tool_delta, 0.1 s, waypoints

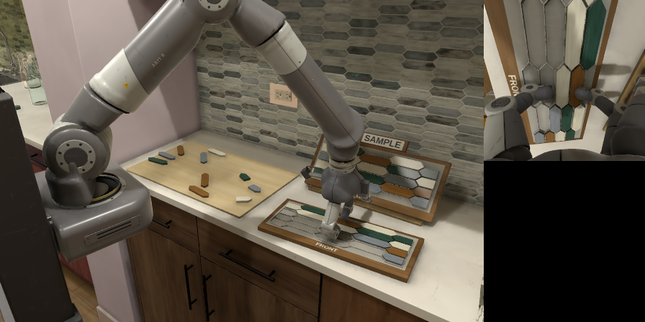R 232 594 852, 7 99 10, 56 -12 82, 37, tips 0 -32 158, 30 125 157, 0 29 160, -30 123 159. Base. Camera 620, -1 43 90, 100 3 0

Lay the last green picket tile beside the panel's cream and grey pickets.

R531505483500502484501t500500500i500500500m500500500r500502498 B500500500
